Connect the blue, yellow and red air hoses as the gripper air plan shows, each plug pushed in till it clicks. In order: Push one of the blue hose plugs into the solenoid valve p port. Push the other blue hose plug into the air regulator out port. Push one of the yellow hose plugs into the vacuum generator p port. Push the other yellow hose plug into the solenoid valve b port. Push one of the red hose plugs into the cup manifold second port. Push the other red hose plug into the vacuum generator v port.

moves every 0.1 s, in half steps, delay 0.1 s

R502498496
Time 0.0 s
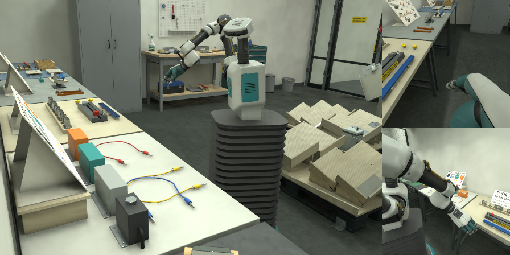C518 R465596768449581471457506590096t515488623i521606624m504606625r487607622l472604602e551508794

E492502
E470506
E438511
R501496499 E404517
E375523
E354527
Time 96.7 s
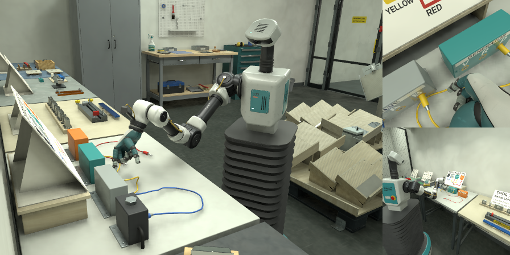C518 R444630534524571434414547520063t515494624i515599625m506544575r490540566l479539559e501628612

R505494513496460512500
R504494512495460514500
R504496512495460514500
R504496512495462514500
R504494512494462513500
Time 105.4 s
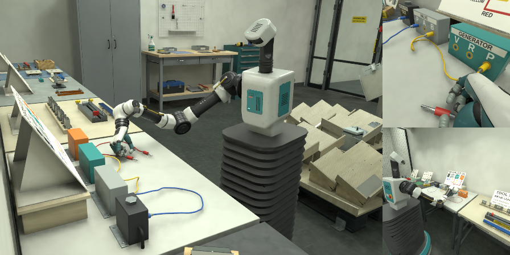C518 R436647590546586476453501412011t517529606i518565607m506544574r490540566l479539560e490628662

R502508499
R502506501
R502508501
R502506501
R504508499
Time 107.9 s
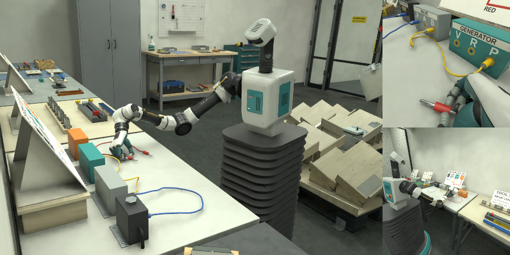C518 R435651590546586476454500411003t518533606i519557608m506544571r490540563l479540556e491629661

R502478501t501514493i503483490m500500497r500500497l500500498
R498462508500504500500t502516490i504481487m500500497r500500497l500500498
R489450518501514498500t502518490i504480487m500500497
R480444528501524496500i504479486m500500497r500501498l500501498
R478452529502534494500m500500497r500501498
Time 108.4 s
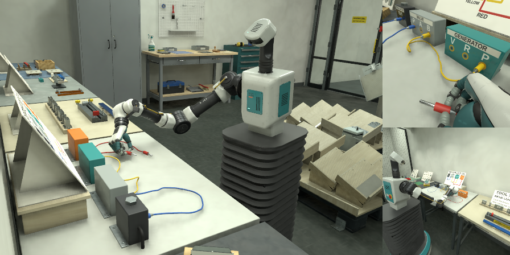C518 R434644592545586474449500414002t518533606i518557608m507544566r490540559l479539553e490628663

R478460527502538494500t502518489m500501498
R477468525501540496500t502515492i504483489m500501498r500501498l500501499
R477472523501540496500t501510495i503487492m500501498l500501498
R478476521502542494500t500508495i502489493l500501499
R478478519502542494500r499501499
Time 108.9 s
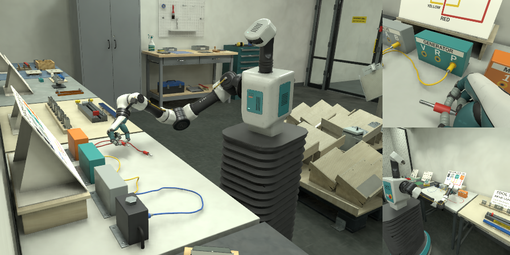C518 R427636598538584461424504435003t518533607i518556609m507545562r490541556l478541551e489626673

R478480519499540496500r499502500
R478482519499540496500
R478482519501542496500
R477484517502542494500t501509495i503487492m500500501
R476486514502542494500
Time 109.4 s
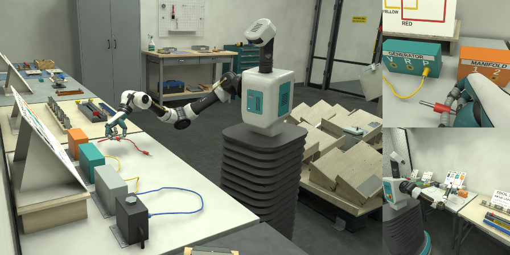C518 R421632602526583450407508464003t517533607i518557609m507545562r490543556l478542551e490627677

R476486514501540496500t501511494i503486491
R476488514501540496500
R475490516501540496500i503485491
R475494516501542496500
R477496517503542497500
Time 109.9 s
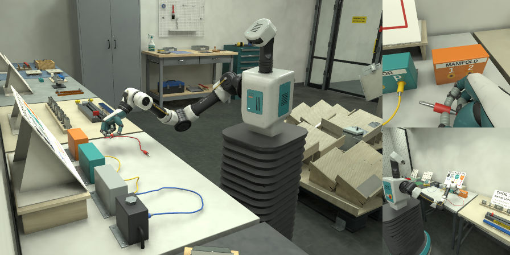C518 R413630605512582444401512497003t517533607i519557609m507545563r490543556l478542551e491628674

R479500517503542497500
R480502520503540497500t502513492i503484489
R484506521503540497500t502514492i503483488
R486504523503542497500
R489506524503542497500t502515491i504482488
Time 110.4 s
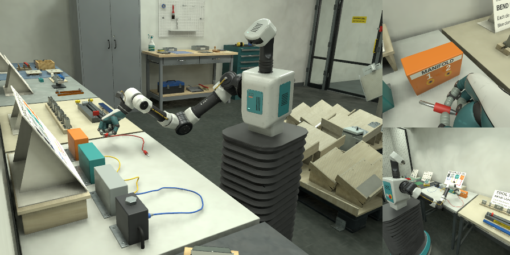C518 R407632610495583445406515531003t517533607i519556609m507545563r490543556l478542551e492631666

R491508527502542499500t502516491i504481487
R491510527501542498500t502517490i504481486
R491512525501542498500
R491512525501542498500
R491514525502542499500t502513492i504484489m500500499r500500499
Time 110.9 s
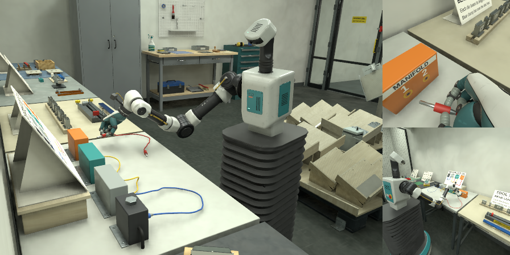C518 R403635616478584450423517562003t517533607i519556609m507545563r490543556l478542551e494632660

R488516524501542498500t501508496i502488493l500501499
R483518518501538498500
R477520510501534498500
R475516502502524501500l500499501
R479514494500514500500
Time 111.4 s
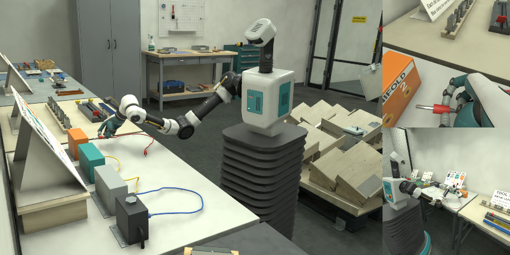C518 R398640621465584459446518582003t516533607i524556609m507545562r490543555l478543550e494632653

R487506494500506500500
R495500497
Rt503509495m500500501l501500500
hold
hold
